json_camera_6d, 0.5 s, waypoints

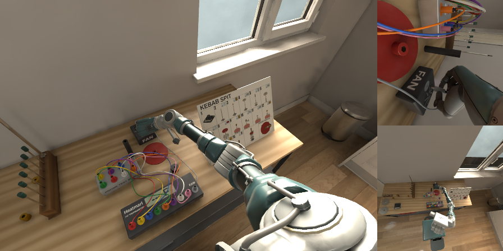R -232 12 860, -46 -11 88, -82 44 -37, 2, tips 18 34 107, 19 56 108, 7 45 63, -10 43 55, -22 42 50. Base. Camera 740, 0 -65 -76
{"arm": {"position": [-0.232, 0.012, 0.860], "rotation": [0.342, 0.893, 0.294, -0.819, 0.436, -0.372], "gripper": 0.002, "thumb": [0.018, 0.034, 0.107], "index": [0.019, 0.056, 0.108], "middle": [0.007, 0.045, 0.063], "ring": [-0.010, 0.043, 0.055], "little": [-0.022, 0.042, 0.050]}, "base": [0.000, 0.000, 0.000]}

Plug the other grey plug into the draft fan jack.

{"arm": {"position": [-0.229, 0.019, 0.865], "rotation": [0.348, 0.891, 0.290, -0.819, 0.440, -0.368], "gripper": 0.000, "thumb": [0.018, 0.042, 0.103], "index": [0.020, 0.049, 0.104], "middle": [0.007, 0.044, 0.063], "ring": [-0.010, 0.043, 0.055], "little": [-0.022, 0.042, 0.051]}, "base": [0.000, 0.000, 0.000]}
